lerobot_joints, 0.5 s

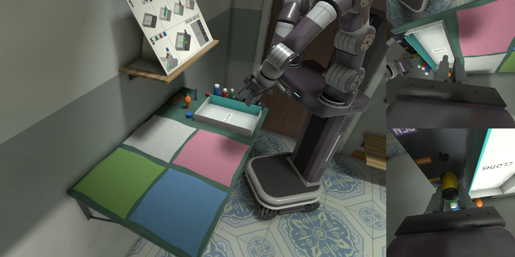R joints -41 0 57 104 -72 34 144, 366 -81 73, 44 -32 -84, 60 80 0, 36. L joints 12 15 5 112 30 47 -96, 440 189 216, 16 -34 -93, 90 45 -1, 15. Torso joints 662. Base. Camera 794 890 704, -13 -76 -64, -98 18 -1
{"right_j1.pos": -40.9, "right_j2.pos": -0.5, "right_j3.pos": 56.7, "right_j4.pos": 103.9, "right_j5.pos": -72.4, "right_j6.pos": 34.1, "right_j7.pos": 144.2, "right_grip.pos": 38, "left_j1.pos": 12.2, "left_j2.pos": 14.8, "left_j3.pos": 4.6, "left_j4.pos": 112.1, "left_j5.pos": 29.8, "left_j6.pos": 47.2, "left_j7.pos": -96.0, "left_grip.pos": 16, "t1.pos": 661.8, "forward.pos": 0.0, "left.pos": 0.0, "turn_left.pos": 0.0}

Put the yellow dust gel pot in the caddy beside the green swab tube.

{"right_j1.pos": -40.2, "right_j2.pos": -1.5, "right_j3.pos": 58.2, "right_j4.pos": 103.8, "right_j5.pos": -74.5, "right_j6.pos": 33.1, "right_j7.pos": 145.2, "right_grip.pos": 33, "left_j1.pos": 12.2, "left_j2.pos": 14.8, "left_j3.pos": 4.6, "left_j4.pos": 112.0, "left_j5.pos": 29.8, "left_j6.pos": 47.3, "left_j7.pos": -95.9, "left_grip.pos": 16, "t1.pos": 661.6, "forward.pos": 0.0, "left.pos": 0.0, "turn_left.pos": 0.0}
